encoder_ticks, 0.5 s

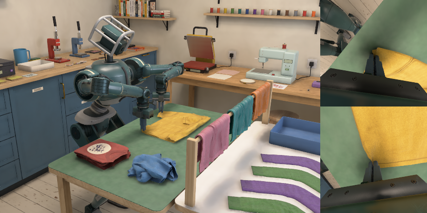R joints 109 34 -114 123 -84 71 -5, 348 -106 802, 0 0 -100, 100 1 0, 2. L joints 87 60 -91 143 86 -89 25, 275 191 803, 0 0 -100, 85 52 0, 4. Torso joints 254. Base. Camera 1361 -1491 1534, -51 79 -33, 84 55 0
3284,2434,755,3453,1097,2857,1987,2,3035,2730,1008,3679,3025,1040,2332,4,254,0,0,2048

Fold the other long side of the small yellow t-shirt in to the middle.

3290,2436,782,3409,1175,2894,1928,0,3095,2706,1066,3628,3162,978,2230,0,254,0,0,2048
